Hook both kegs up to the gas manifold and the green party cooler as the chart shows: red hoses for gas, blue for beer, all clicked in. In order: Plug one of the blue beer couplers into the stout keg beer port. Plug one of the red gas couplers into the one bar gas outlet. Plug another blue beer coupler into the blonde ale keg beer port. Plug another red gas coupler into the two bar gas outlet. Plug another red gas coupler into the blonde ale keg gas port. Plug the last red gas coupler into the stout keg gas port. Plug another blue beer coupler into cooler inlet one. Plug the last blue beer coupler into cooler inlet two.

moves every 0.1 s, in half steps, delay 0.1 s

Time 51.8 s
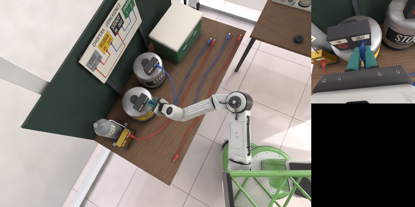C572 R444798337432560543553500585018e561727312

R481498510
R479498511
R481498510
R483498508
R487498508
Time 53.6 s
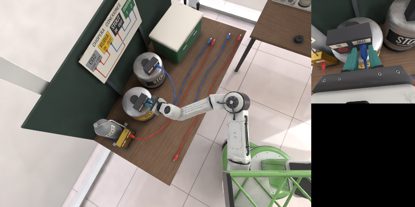C572 R442797339432559543554500584035e559727312

hold
R504494498
R511484493
R526468485
R541450473500498500500e551468486
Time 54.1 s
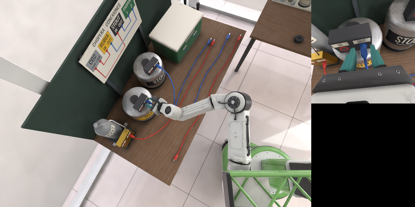C572 R443796338432559543553500585039e560726312

R551456457500490500500e571484485
R553488439500476500500
R548520430500466500500
R542538428500462500500
R538546429498462500500
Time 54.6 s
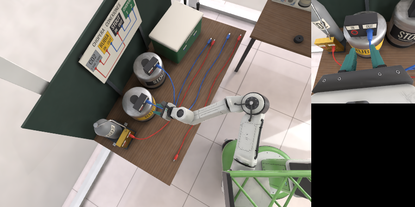C572 R456791323425559530537499593039e577723309

R538550429498460500500
R538550429500460500500
R538550429500460500500
R536550431500460500500
R536548433500460498500
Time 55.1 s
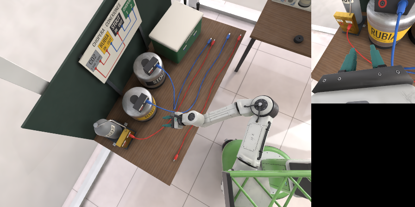C572 R465803306420559505506500600039e590734306

R532548436498460498500
R531550438498462498500
R527550440500462500500
R525548441500460500500
R523548441500460498500
